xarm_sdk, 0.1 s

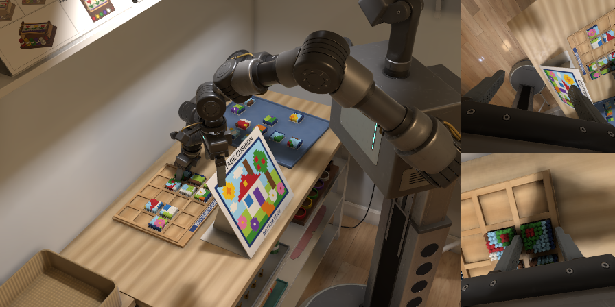R 545 -505 37, 22 -22 -95, -71 -70 0, 58. L 536 -19 435, 0 0 -100, 0 -100 0, 110. Base. Camera 786 1043 1330, -21 -76 -61, -96 29 -3
right.set_servo_cartesian([545.1, -504.9, 36.6, 179.9, -18.2, -45.2])
right.set_gripper_position(446)
left.set_servo_cartesian([535.8, -19.3, 435.3, 180.0, 0.0, 0.0])
left.set_gripper_position(850)
base.move(0.0, 0.0, 0.0)

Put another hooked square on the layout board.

right.set_servo_cartesian([545.7, -505.2, 36.5, 180.0, -18.0, -45.6])
right.set_gripper_position(493)
left.set_servo_cartesian([535.8, -19.6, 435.3, 180.0, 0.0, -0.1])
base.move(0.0, -0.1, 0.0)
